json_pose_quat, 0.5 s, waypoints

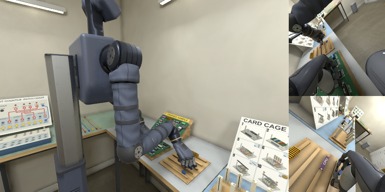R 368 -307 18, 0 0 -100, 0 -100 0, 11, tips 18 28 107, 18 64 108, 7 43 69, -10 40 61, -21 39 56. L 319 -14 22, 0 -1 -100, -2 100 -1, 0, tips 17 -38 106, 19 -51 107, 7 -44 75, -10 -40 66, -21 -39 60. Base. Camera -169 -650 506, 60 78 -18, 79 -61 0
{"right": {"position": [0.368, -0.307, 0.018], "rotation": [0.001, -1.000, 0.002, -0.001], "gripper": 0.011, "thumb": [0.018, 0.028, 0.107], "index": [0.018, 0.064, 0.108], "middle": [0.007, 0.043, 0.069], "ring": [-0.010, 0.040, 0.061], "little": [-0.021, 0.039, 0.056]}, "left": {"position": [0.319, -0.014, 0.022], "rotation": [0.001, 0.008, -1.000, 0.005], "gripper": 0.000, "thumb": [0.017, -0.038, 0.106], "index": [0.019, -0.051, 0.107], "middle": [0.007, -0.044, 0.075], "ring": [-0.010, -0.040, 0.066], "little": [-0.021, -0.039, 0.060]}, "base": [0.000, 0.000, 0.000]}

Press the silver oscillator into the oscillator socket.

{"right": {"position": [0.368, -0.308, 0.026], "rotation": [0.001, -1.000, 0.002, 0.000], "gripper": 0.000, "thumb": [0.017, 0.034, 0.104], "index": [0.019, 0.056, 0.105], "middle": [0.007, 0.043, 0.065], "ring": [-0.010, 0.041, 0.058], "little": [-0.020, 0.040, 0.053]}, "left": {"position": [0.318, -0.011, -0.003], "rotation": [0.002, 0.008, -1.000, 0.000], "thumb": [0.017, -0.037, 0.106], "index": [0.018, -0.056, 0.108]}}
